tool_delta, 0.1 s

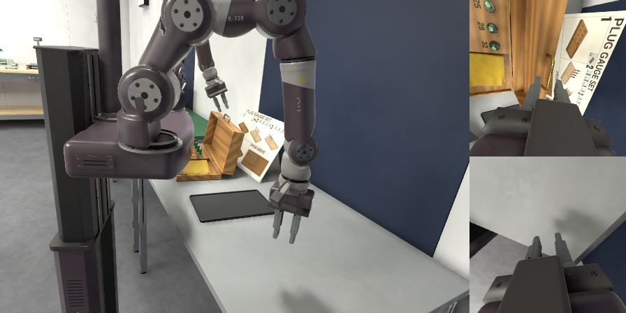R 159 406 609, -1 100 0, 93 1 -37, 29. L -34 269 1460, 42 90 13, 86 -44 27, 30. Base. Camera 562, 3 34 94, 100 -9 0

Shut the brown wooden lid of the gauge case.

R500500500 L500500504 B500500500
